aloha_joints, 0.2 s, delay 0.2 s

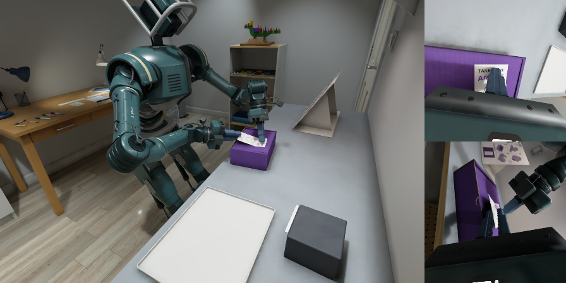R joints 57 49 -106 133 -40 -50 -164, 384 -25 880, 74 65 -20, 26 0 97, 11. L joints 50 17 -52 101 50 -91 60, 482 -5 871, 25 -34 -91, -8 -94 33, 0. Torso joints 346. Base. Camera 640 -809 1278, -38 80 -46, 91 41 -3
[0.881, 0.294, -0.915, 1.768, 0.866, -1.591, 1.049, 0.00, 0.987, 0.858, -1.843, 2.326, -0.702, -0.871, -2.864, 0.10, 0.346, 0.000, 0.000, 0.000]

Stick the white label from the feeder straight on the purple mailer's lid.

[0.891, 0.293, -0.910, 1.772, 0.870, -1.606, 1.053, 0.00, 0.963, 1.124, -1.857, 2.410, -0.889, -0.687, -2.731, 0.10, 0.346, 0.000, 0.000, 0.000]
